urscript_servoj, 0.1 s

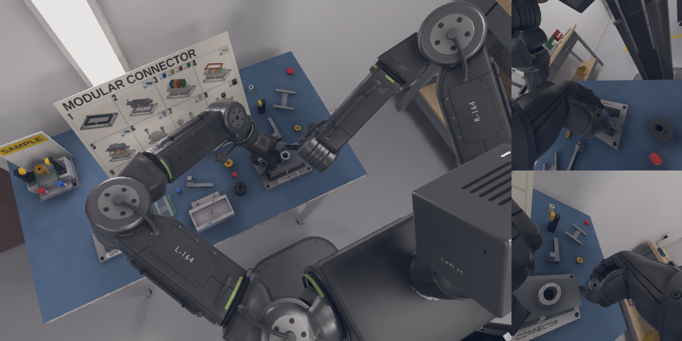R joints 119 7 -129 126 79 -79 158, 403 -70 939, 0 0 -100, 72 -69 0, 20, tips 14 24 104, 20 55 105, 6 57 105, -8 36 47, -18 35 43. L joints 97 36 -111 103 130 -60 -80, 406 61 939, 0 -1 -100, 64 77 -1, 19, tips 15 -23 104, 20 -54 105, 5 -55 105, -9 -36 47, -18 -36 42. Torso joints 724. Base. Camera 151 245 1711, 30 -19 -94, -44 -90 4
servoj([2.0719, 0.1302, -2.2586, 2.1927, 1.3734, -1.3873, 2.7539]) # right
rq_move(193) # right
set_thumb([0.014, 0.024, 0.104]) # right
set_index([0.020, 0.055, 0.105]) # right
set_middle([0.006, 0.057, 0.105]) # right
set_ring([-0.008, 0.036, 0.047]) # right
set_little([-0.018, 0.035, 0.043]) # right
servoj([1.6913, 0.6249, -1.9398, 1.7967, 2.2774, -1.0488, -1.4013]) # left
rq_move(194) # left
set_thumb([0.015, -0.023, 0.104]) # left
set_index([0.020, -0.054, 0.105]) # left
set_middle([0.005, -0.055, 0.105]) # left
set_ring([-0.009, -0.036, 0.047]) # left
set_little([-0.018, -0.036, 0.042]) # left
set_torso([0.724])
set_base([0.000, 0.000, 0.0000])

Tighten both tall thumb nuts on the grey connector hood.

servoj([2.1356, 0.1935, -2.3408, 2.3227, 1.0936, -1.2285, 2.5411]) # right
rq_move(185) # right
set_thumb([0.014, 0.023, 0.103]) # right
set_index([0.020, 0.058, 0.105]) # right
set_middle([0.006, 0.059, 0.105]) # right
set_ring([-0.009, 0.036, 0.047]) # right
servoj([1.7753, 0.7111, -2.0425, 1.9512, 2.1651, -0.7563, -1.0008]) # left
rq_move(186) # left
set_thumb([0.014, -0.021, 0.104]) # left
set_index([0.021, -0.056, 0.105]) # left
set_middle([0.005, -0.056, 0.105]) # left
set_ring([-0.009, -0.035, 0.047]) # left
set_base([0.000, 0.000, 0.0002])
